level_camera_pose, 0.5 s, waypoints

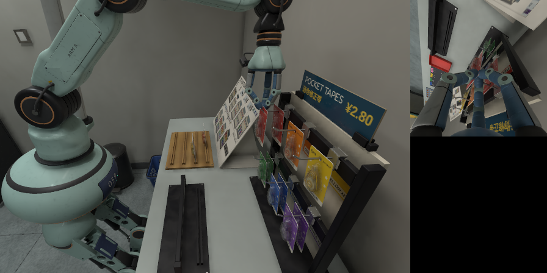R 156 218 515, -2 98 -22, 100 3 3, 0, tips 0 -9 146, 6 4 145, -5 3 146. Base. Camera 530, -1 53 85, 100 2 0
R539555379498598478600503503000t500500500i500500500m500500500 B500500500

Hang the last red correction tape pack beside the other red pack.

R544555379509597479600492503004t500513493i483489488m516490488
